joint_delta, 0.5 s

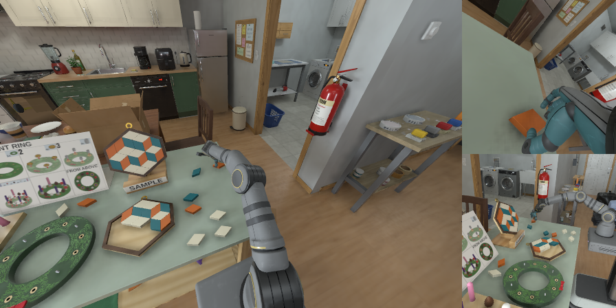R joints 15 61 30 56 -66 53 74, 682 -67 823, 0 0 -100, 71 -70 0, 27, tips 13 12 91, 13 67 92, 6 37 62. Torso joints 466. Base. Camera 20 126 1450, 72 -29 -63, -38 -93 0

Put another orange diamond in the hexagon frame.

R509502512521475494522501t500500500i500500500m500500500 B500500500
